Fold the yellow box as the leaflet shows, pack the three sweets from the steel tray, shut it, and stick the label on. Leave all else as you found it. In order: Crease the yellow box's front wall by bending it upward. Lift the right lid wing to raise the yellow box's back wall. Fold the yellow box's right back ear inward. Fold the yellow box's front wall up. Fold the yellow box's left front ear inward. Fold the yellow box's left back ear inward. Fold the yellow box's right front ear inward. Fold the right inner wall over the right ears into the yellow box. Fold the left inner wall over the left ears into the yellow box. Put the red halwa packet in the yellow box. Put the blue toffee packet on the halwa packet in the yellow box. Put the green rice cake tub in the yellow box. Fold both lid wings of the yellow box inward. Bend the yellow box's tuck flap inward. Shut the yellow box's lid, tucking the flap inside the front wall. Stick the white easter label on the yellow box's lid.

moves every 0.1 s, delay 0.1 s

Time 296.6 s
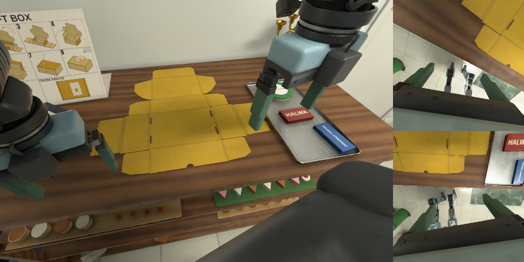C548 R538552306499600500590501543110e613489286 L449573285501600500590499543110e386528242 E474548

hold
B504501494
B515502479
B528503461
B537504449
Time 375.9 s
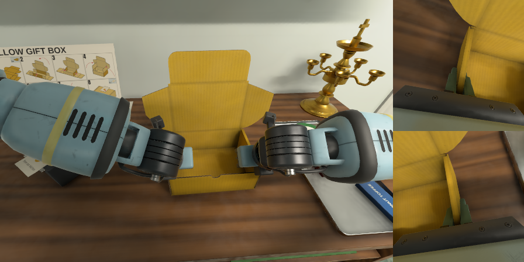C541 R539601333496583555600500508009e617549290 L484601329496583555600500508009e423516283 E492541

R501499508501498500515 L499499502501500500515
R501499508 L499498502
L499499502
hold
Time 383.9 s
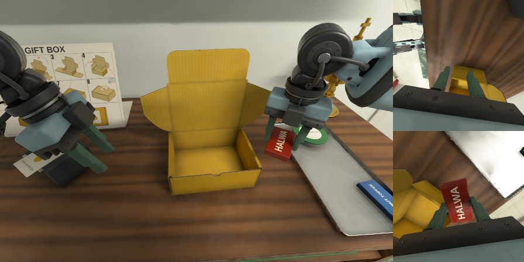C542 R550577326501600500588499453054e616535289 L456569307534594503491500600040e379515254 E492541

R441499501500472501500e454496526
R441500500500472500500e452495522
R442500501500474500500e449496519
R443504501500481500500
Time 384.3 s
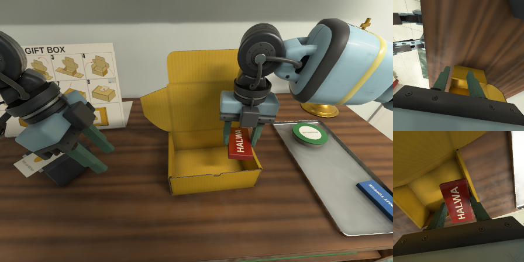C541 R521577326500600500600500500054e590533303 L456569307534594503491500600040e379515254 E492541

R446512501
R457527502
R474543503
R490547503
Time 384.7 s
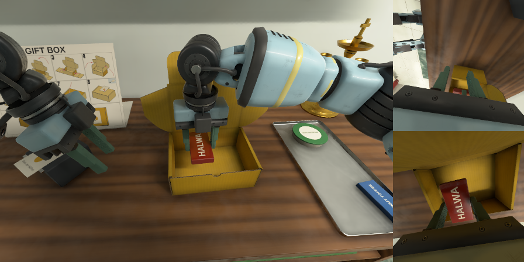C541 R500585327501600500599500512054e573539307 L456570307534594503491500600040e379515254 E492541

R498539502501500501500
R500529501 L500500500
R500523501
R501517501
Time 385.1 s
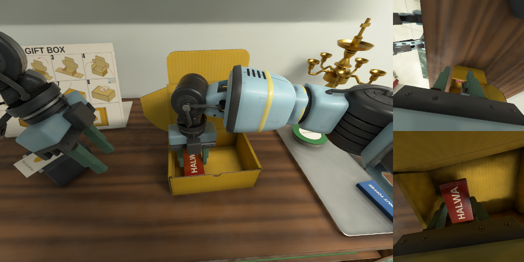C542 R498600328500600500599500512054e573545307 L456570307534594503491500600040e379515254 E492541

hold
R500501500
hold
hold
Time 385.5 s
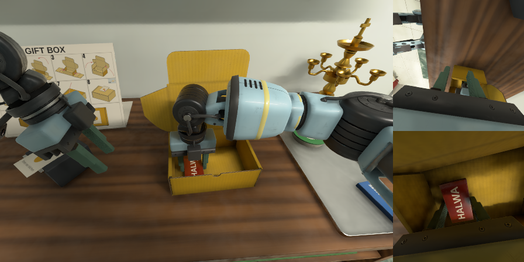C541 R499605328500600500599500512054e573548307 L456570307534594503491500600040e379515254 E492541

R500500500500500500511
hold
hold
hold
R500486500
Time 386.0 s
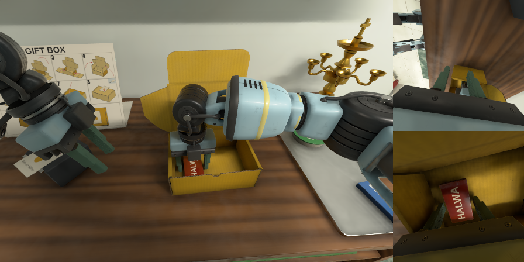C541 R499605328500600500599500512065e573548307 L456570307534594503491500600040e379515254 E492541

R500461501e500477500
R504444499e503468499
R511441496
R524453491499502500500
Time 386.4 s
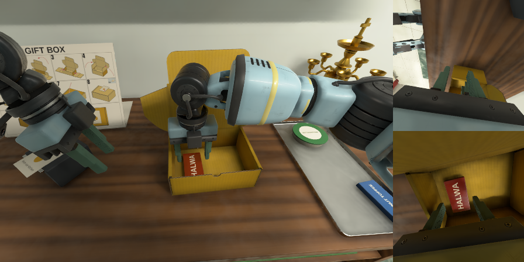C541 R500587328500600501599500512065e575536306 L456569307534594503491500600040e379515254 E492541

R540472485499506500500
R551488481500517500500
R553496480500532500500
R553500479499543500500e553498479
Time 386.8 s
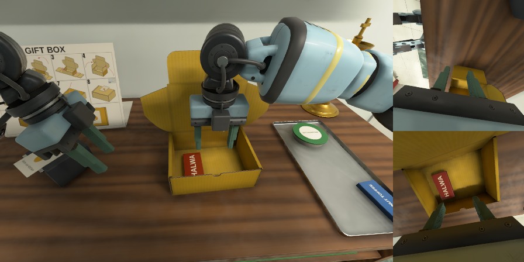C542 R517576321499600501600501493065e595533301 L456569307534594503491500600040e379515254 E492541

R553501479499547500500e551497475
R553501479500548500500e550499471
R553501479499548500500e548501467
R552501479499548500503e545503464
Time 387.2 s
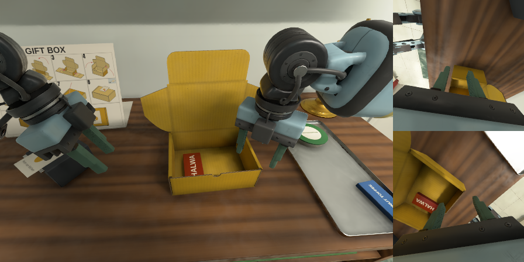C542 R538576313499600501578501437065e612533292 L456570307534594503491500600040e379515254 E492541

R552501479499548499500e544505460
R553500480500547499500e540505456
R553502482500547500500e537508452
R553504487500547500500
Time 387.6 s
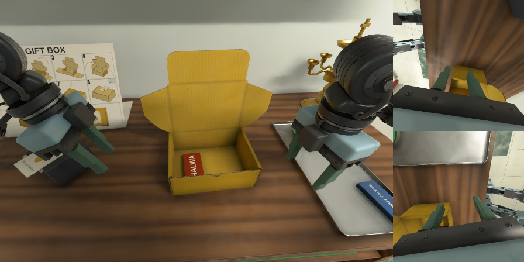C542 R563576303500600501509501400068e635535269 L456570307534594503491500600040e379515254 E492541

R554507492499547500500
R555510498499546500500
R554512503500546499500
R554513505500547499500
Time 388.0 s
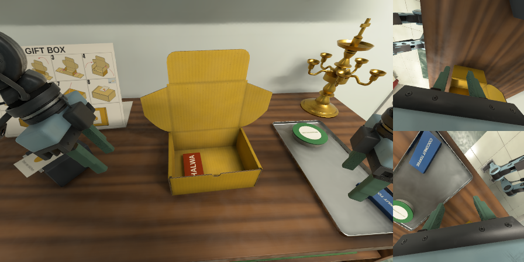C541 R587580300499600500442499419068e645542248 L456570307534594503491500600040e379515254 E492541

R554514506500547499500
R555514507500541499500
R555514507500530499500
R543511505500517500500
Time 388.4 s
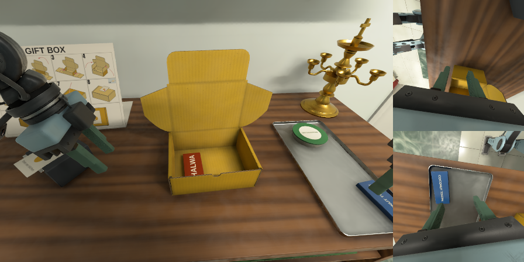C541 R611586303500600500404499471068e648545235 L456570307534594503491500600040e379515254 E492541

R521506502500507500500
hold
hold
hold
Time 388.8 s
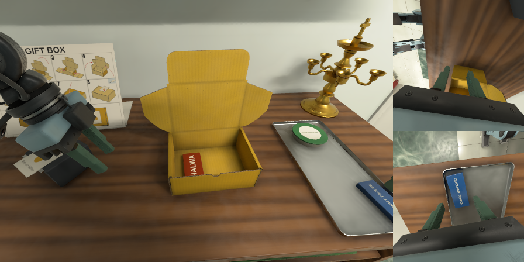C541 R619588304499600500402499482068e648545233 L456570307534594503491500600040e379515254 E492541

hold
R500513499e500505498 Le500500500
R500527498
R500530499501499500500
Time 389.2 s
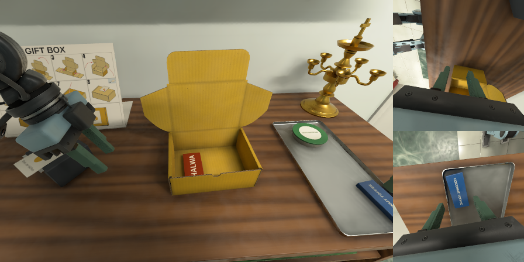C541 R619592303499600500402499481068e648546232 L456570307534594503491500600040e379515254 E492541

R500527499
R500521499
R500516499
R500510499
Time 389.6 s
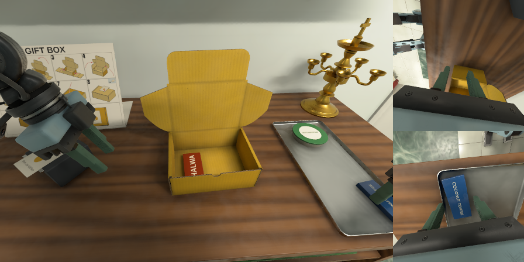C541 R619603303500600500402500480068e649546231 L456570307534594503491500600040e379515254 E492541

hold
R500502500
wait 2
R500501500
R500501500499500501497
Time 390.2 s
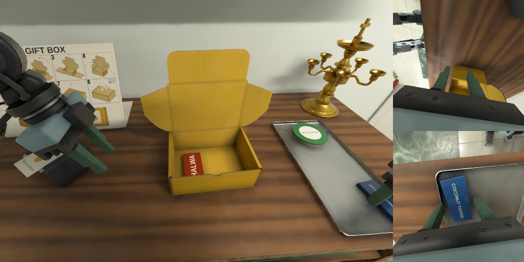C541 R619604303500600501402500481069e649546231 L456570307534594503491500600040e379515254 E492541

hold
hold
R500501500500500500497
hold
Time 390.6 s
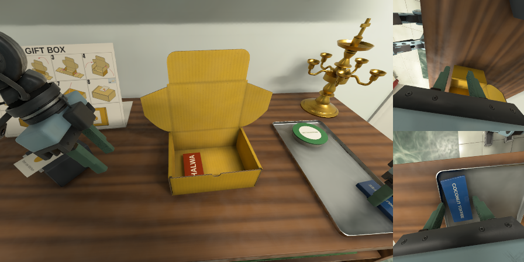C541 R619604303500600500402500481063e649546232 L456570307534594503491500600040e379515254 E492541

R500500500500500501497
hold
R500501500500500500497
hold
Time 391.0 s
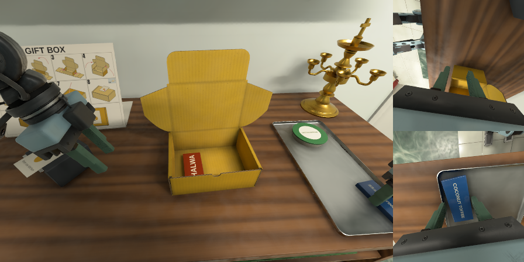C541 R620604303500600500402500481057e648546231 L456570307534594503491500600040e379515254 E492541

R499500500500500500497
hold
R500501500500500501497
hold
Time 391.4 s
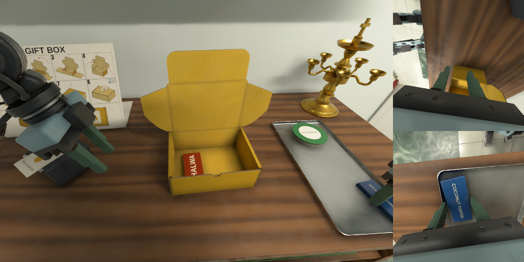C541 R619604303500600500402500481051e648546231 L456570307534594503491500600040e379515254 E492541

R500501500500500500497
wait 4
R500500500
R500495500
R499486500499499500500
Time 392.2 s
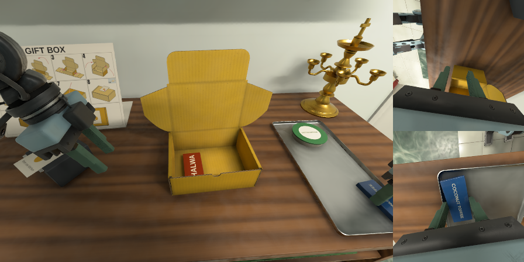C541 R619604303500600500402500481050e648546231 L456570307534594503491500600040e379515254 E492541

R495470500500496500500
R488458499500490500500
R476463497500479500500
R466475497500468500500
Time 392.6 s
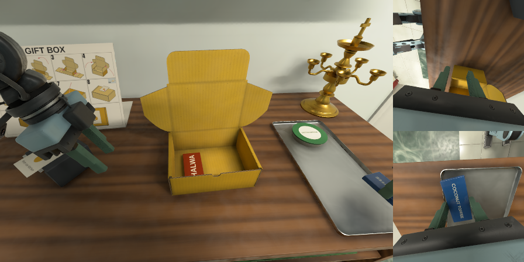C541 R617592303500600500404500474050e648545233 L456569307534594503491500600040e379515254 E492541

R461484496500463500500
R459487495499463500500
R458488495499463500500
R458488496500463500500
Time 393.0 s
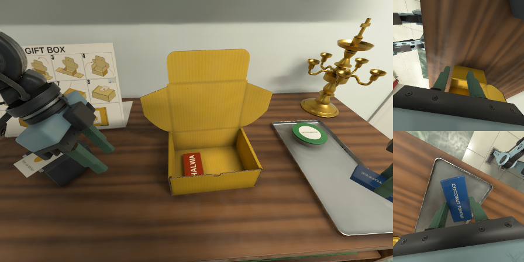C541 R598583301500600500435500424050e646543244 L456570307534594503491500600040e379515254 E492541

R459489496500463501500e491491529 Le500501500
R458490498499463501500e488488532
R458491501500463500500
R458494504500463500500
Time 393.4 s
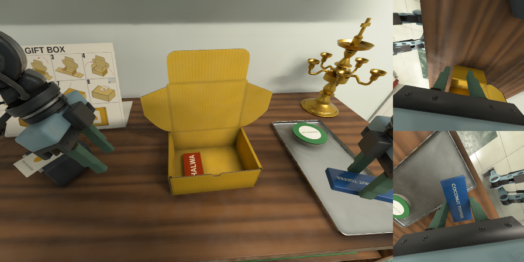C541 R580578299500600500486500401050e641538258 L456569307534594503491500600040e379515254 E492541

R458496508499463501500
R458498512499464501500
R458499514500463500500e472490538
R460499514500463500500
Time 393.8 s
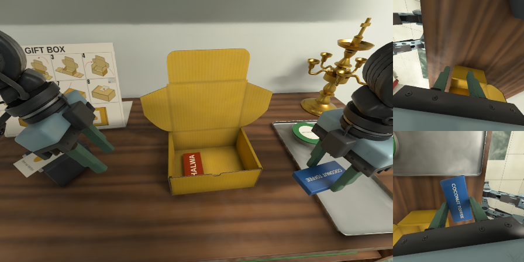C542 R562576303500600500541500409050e630534276 L456569307534594503491500600040e379515254 E492541

R460499515500463501500
R459500515500463501500
R459500516501463500500
R459500515501463500500e462497527
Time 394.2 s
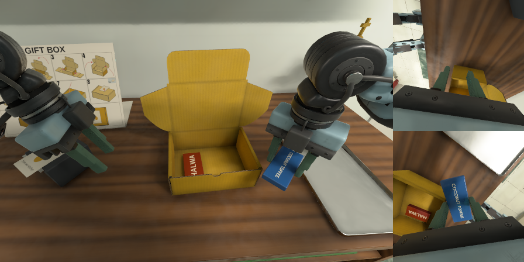C542 R544576310500600500583500445050e615533290 L456569307534594503491500600040e379515254 E492541

R460500515500463500500e464496523
R459500515500464500500
R456500516500470500500
R453500517500477501500
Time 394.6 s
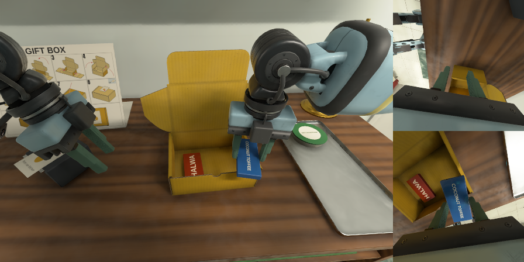C541 R528577316500600500599500490050e602533298 L456570307534594503491500600040e379515254 E492541

R449501519500487501500
R449507519
R458523517
R471537513e471515506
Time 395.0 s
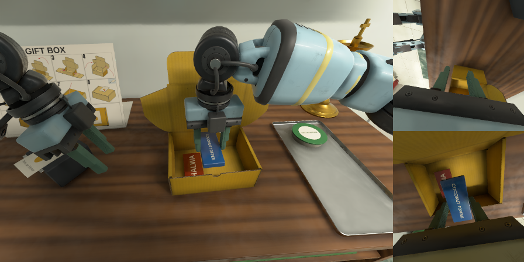C541 R507578324500600499599500512050e581534305 L456570307534594503491500600040e379515254 E492541

R485541508
R495536504
R500529502
R501522501
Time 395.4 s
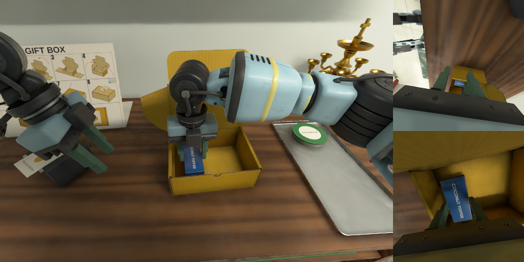C542 R498595328500600499599500512050e573542307 L456570307534594503491500600040e379515254 E492541

R501512501
R500504500
hold
R500500500
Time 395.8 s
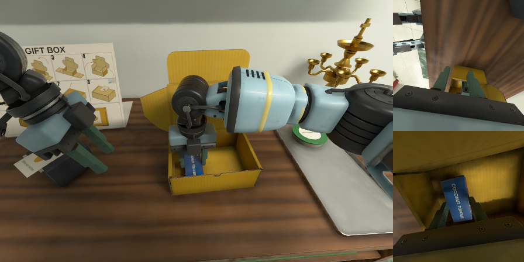C541 R498600328500600500599500511050e573544307 L456570307534594503491500600040e379515254 E492541

R500500500500500500511
hold
hold
hold
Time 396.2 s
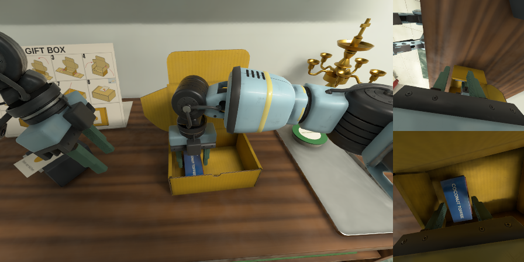C541 R498600328500600500599500511061e573544307 L456570307534594503491500600040e379515254 E492541

R500496500
R500476501
R502455501
R511449501
R524455502500501500504
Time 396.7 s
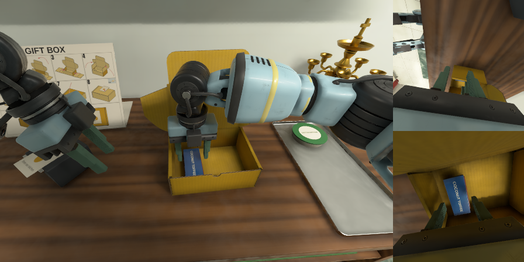C542 R499587328499600500599501511061e574536306 L456570307534594503491500600040e379515254 E492541

R539471503500506500500
R551487504500512499509e544493490
R556497504500519499500e547496486
R557500504500524500509
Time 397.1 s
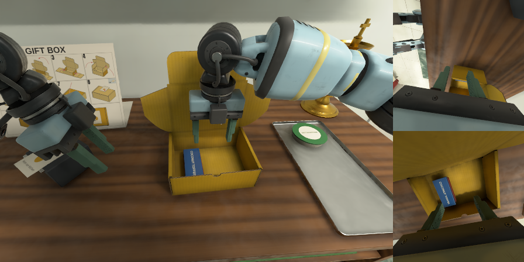C541 R517576330500600500600500499074e592533302 L456570307534594503491500600040e379516254 E492541

R556501504499526500500
R556499505500526500509
R556500505500526500500
R556501505500526499509e536501476
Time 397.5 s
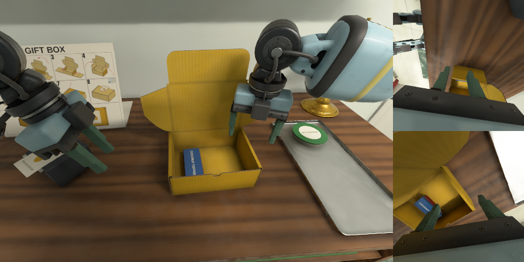C542 R539576331499600500594501465092e607533295 L456569307534594503491500600040e379515254 E492541

R556502506499527499500e534502475
R555502510500527500509e528503477
R551506518500526500500
R547512527500526499500
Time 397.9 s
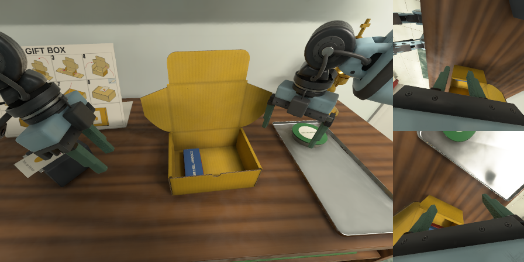C541 R563577334499600500573501431110e621535285 L456570307534594503491500600040e379515254 E492541

R540515534500526499500
R537517539500526500500
R534518541500521500500
R532517539500515499500
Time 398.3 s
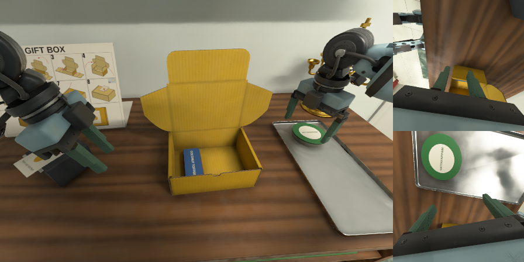C541 R584583350499600499536500407110e622539285 L456569307534594503491500600040e379515254 E492541

R519511525501508499500
R506504509
hold
hold
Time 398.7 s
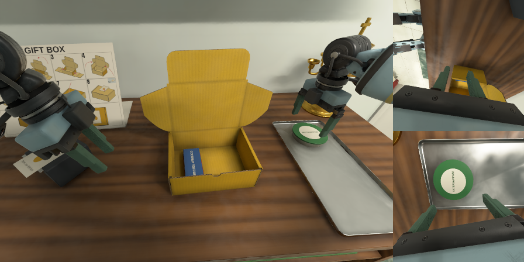C542 R591587359500600500526500403110e619540287 L456569307534594503491500600040e379515254 E492541

hold
hold
R499500500
R499500501
R499500501
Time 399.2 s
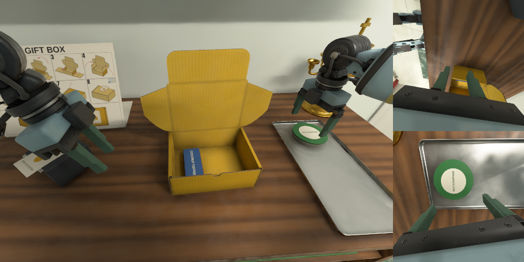C541 R591587359500600500527500404110e619540287 L456569307534594503491500600040e379515254 E492541

hold
hold
R497516502
R495532504e496509504
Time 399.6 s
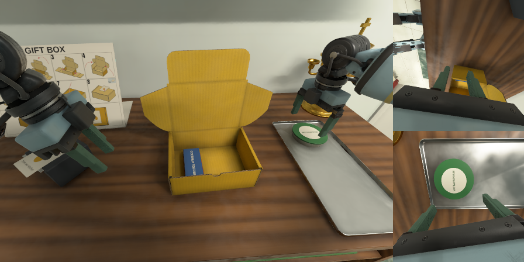C541 R590589359500600500527500404110e619541288 L456569307534594503491500600040e379515254 E492541

R499538504
R505532503
R512521503
R517508505
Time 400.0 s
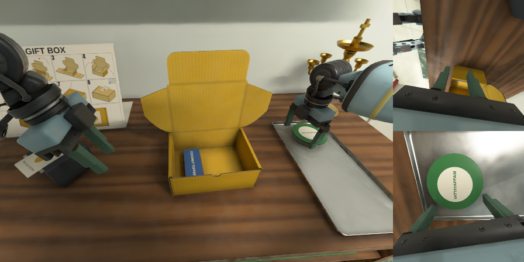C542 R591603361500600500527500404110e618545288 L456570307534594503491500600040e379516254 E492541

R518502505
R517501505
R511500503
hold
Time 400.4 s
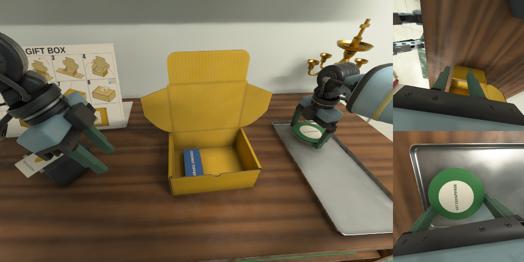C541 R598604363500600500526500404110e618546288 L456570307534594503491500600040e379516254 E492541

R501500500
hold
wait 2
R500500500500500500495
hold
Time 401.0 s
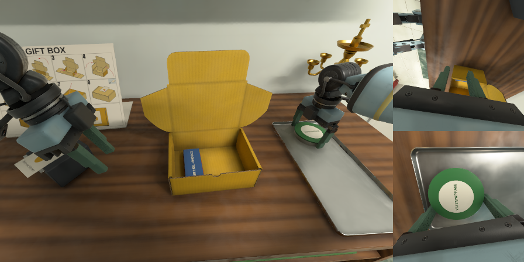C541 R599604363500600500527500404110e619546288 L456570307534594503491500600040e379516254 E492541

hold
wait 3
R500497500
R500491500
R499477497
